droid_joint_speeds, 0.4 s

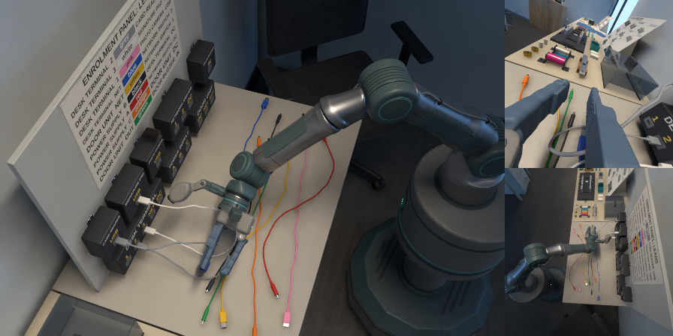R joints -39 45 89 97 51 43, 485 622 107, -8 93 -37, 98 14 12, 33. Torso joints 23. Base. Camera 117 1003 1254, 30 -48 -82, -86 -52 -1

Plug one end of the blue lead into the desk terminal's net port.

[0.15, 0.28, -0.17, 0.00, 0.13, -0.05, 0.63, 0.000, 0.000, 0.000, 0.000]
